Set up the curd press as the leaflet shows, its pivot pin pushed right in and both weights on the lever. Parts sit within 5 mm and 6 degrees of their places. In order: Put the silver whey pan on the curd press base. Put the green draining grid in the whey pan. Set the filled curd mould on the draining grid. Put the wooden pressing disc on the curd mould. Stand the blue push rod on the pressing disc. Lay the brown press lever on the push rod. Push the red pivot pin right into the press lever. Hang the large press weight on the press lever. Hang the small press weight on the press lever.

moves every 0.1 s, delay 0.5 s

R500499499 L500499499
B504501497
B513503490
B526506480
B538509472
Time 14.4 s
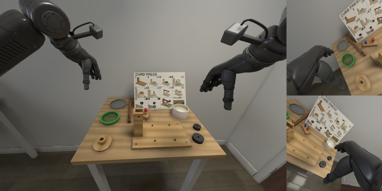C528 R559538322500600500496500600096t515488623i521606624m504606625r487607622l472604602e620528264 L446535347500600500504500400096t515512623i521394624m504394625r487393622l472396602e397529278 E498518

R498501505 B547511465
B552511461
B554511459
B552511461
B547510464
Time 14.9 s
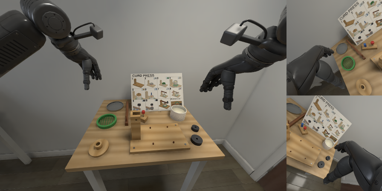C528 R559538323500600500496500600096t515488623i521606624m504606625r487607622l472604602e619529266 L446535348500600500504500400096t515512623i521394624m504394625r487393622l472396602e397529280 E498518

B538508471
B527506479
B514503489
L500497495
hold
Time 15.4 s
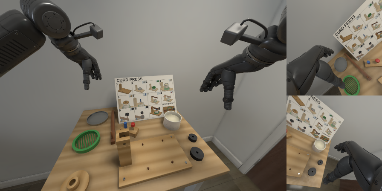C529 R559538322500600499496501600096t515488623i521606624m504606625r487607622l472604602e620528263 L446535347500600499504499400096t515512623i521394624m504394625r487393622l472396602e397529277 E498518

hold
hold
hold
hold
hold
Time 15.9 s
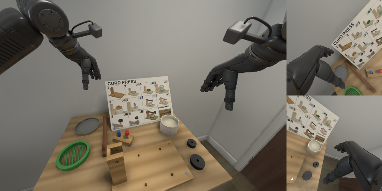C528 R559538321500600500496500600096t515488623i521606624m504606625r487607622l472604602e620528263 L446534346500600500504500400096t515512623i521394624m504394625r487393622l472396602e396529278 E498518

hold
hold
hold
E501502
E505518
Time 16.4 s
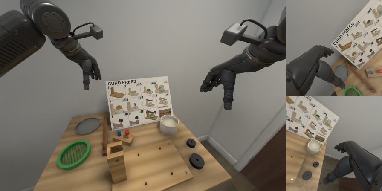C528 R559538322500600500496500600096t515488623i521606624m504606625r487607622l472604602e620528264 L446535347500600500504500400096t515512623i521394624m504394625r487393622l472396602e397529278 E498518

E511546
E517572
E520581
E517567
hold
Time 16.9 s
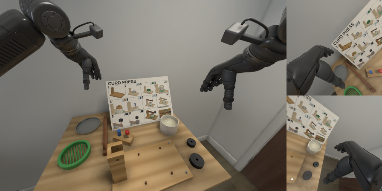C529 R559538322500600500497500600096t515488623i521606624m504606625r487607622l472604602e620528263 L447535347500600500503500400096t515512623i521394624m504394625r487393622l472396602e397528279 E499519

hold
hold
hold
hold
hold
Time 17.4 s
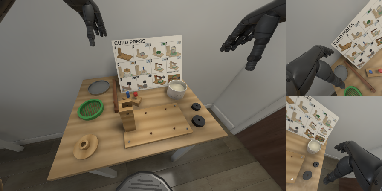C549 R567531320500600500505500600096t515488623i521606624m504606625r487607622l472604602e623521256 L457527355500600500495500400096t515512623i521394624m504394625r487393622l472396602e402521290 E504539

hold
L498503501500501500500t500495501i500505501m500505500r500505500l500503502
L495509505499503500500t500490501i500510501m500511500r500511500l500508504
L491519511498506501500t500489501i500512501m500512500r500512500l500509504
L488528516497509501500t500487500i500512500m500512500r500512500l501508504
L486537520497511501500t500488500i500511500m500512500r500512500l501506503
L484542522497511501500t500488500i500511500m500512500r500512500l500509503
L483544522497511501500t500487500i500511500m500512500r500512500l500511502
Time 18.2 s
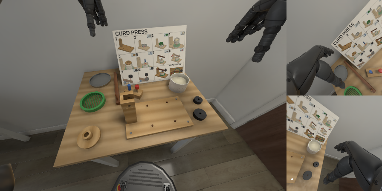C550 R567530320500600500506500600096t515488623i521606624m504606625r487607622l472604602e623520256 L457528356500600500493500400096t515509624i521398625m504396625r488396622l472397603e401522291 E504540

L484544522497512501500t500488500i500512500m500512500r500512500l500512500e496521503
L485544521497512501500t500490500i500512500m500512500r500512500
L485545521497511501500t500491500i500512500m500512500r500512500
L486547521497510501500t500491500i500506500m500505500r500505500l499505499
L486546520497510501500t500496500i500505500m500505500r500505500l500507500
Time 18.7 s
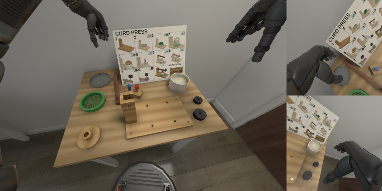C551 R567530320500600500506500600096t515488623i521606624m504606625r487607622l472604602e623520256 L451544364498600495478494403063t515492624i521415626m504414625r488414622l473409609e399531293 E504540

L486546519497510502500t500497500m500503500l500506500
L487545518497510502500t500497499i500503499m500502499l500506500
L488542516498509501500t501484495i500510497m500505498
L490536514498508501500t500498500i500502500m500501500e517511509
L493525510499506501500t501490498i500505499m500503500
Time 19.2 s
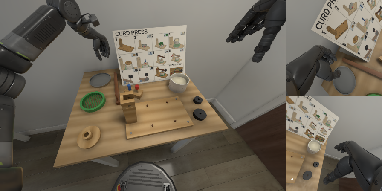C551 R567530320500600500506500600096t515488623i521606624m504606625r487607622l472604602e623520256 L442571377494599488457487411028t515475625i521432626m504432625r488431622l472424609e400545296 E504540

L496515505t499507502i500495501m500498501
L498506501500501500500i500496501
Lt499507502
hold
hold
